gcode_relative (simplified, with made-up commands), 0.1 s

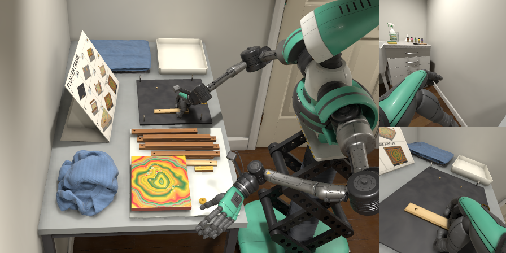R 531 -302 6, 36 0 -93, 4 -100 1, 19, tips 17 23 106, 17 71 108, 6 43 74, -10 40 65, -22 39 59. L 520 410 154, 75 0 -66, -22 -94 -25, 96, tips 15 12 123, 21 -106 124, 4 -106 125, -13 -107 122, -28 -104 102. Base. Camera 737 1369 1300, -12 -77 -63, -99 10 7

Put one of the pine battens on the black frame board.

T1 G91 G1 X-0.1 Y0.2 Z15.0 A0.0 B0.0 C0.0 S21.4
